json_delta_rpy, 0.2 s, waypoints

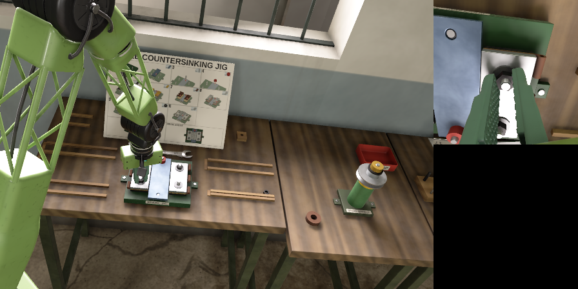R 565 96 42, 0 0 -100, -91 42 0, 16. Base. Camera 17 -529 1003, 60 42 -68, 67 -73 15

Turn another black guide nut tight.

{"arm": {"position": {"x": 0.0, "y": 0.0, "z": -0.5}, "rotation": {"roll": 0.0, "pitch": 0.0, "yaw": -15.3}, "grip": 0.00}, "base": {"forward": 0.1, "left": -0.1, "turn_left": 0.0}}
